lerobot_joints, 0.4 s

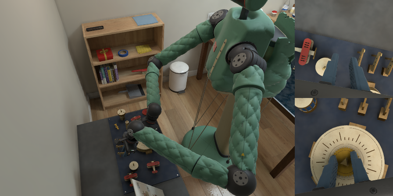R joints 55 3 -87 97 -144 76 46, 609 336 60, 31 32 -89, 72 -69 0, 26. L joints 35 68 -49 113 -131 74 59, 719 479 127, 37 11 -92, 29 -96 0, 22. Torso joints 797. Camera 564 1054 1136, 2 -71 -71, -100 1 -3
{"right_j1.pos": 55.0, "right_j2.pos": 3.2, "right_j3.pos": -86.6, "right_j4.pos": 96.9, "right_j5.pos": -144.2, "right_j6.pos": 76.0, "right_j7.pos": 46.2, "right_grip.pos": 24, "left_j1.pos": 35.2, "left_j2.pos": 68.0, "left_j3.pos": -48.8, "left_j4.pos": 112.9, "left_j5.pos": -130.6, "left_j6.pos": 74.0, "left_j7.pos": 58.6, "left_grip.pos": 20, "t1.pos": 796.5}

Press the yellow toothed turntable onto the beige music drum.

{"right_j1.pos": 54.6, "right_j2.pos": 3.2, "right_j3.pos": -86.9, "right_j4.pos": 96.1, "right_j5.pos": -144.5, "right_j6.pos": 75.1, "right_j7.pos": 46.0, "right_grip.pos": 23, "left_j1.pos": 35.2, "left_j2.pos": 67.9, "left_j3.pos": -48.8, "left_j4.pos": 112.8, "left_j5.pos": -130.5, "left_j6.pos": 74.0, "left_j7.pos": 58.5, "left_grip.pos": 20, "t1.pos": 796.3}
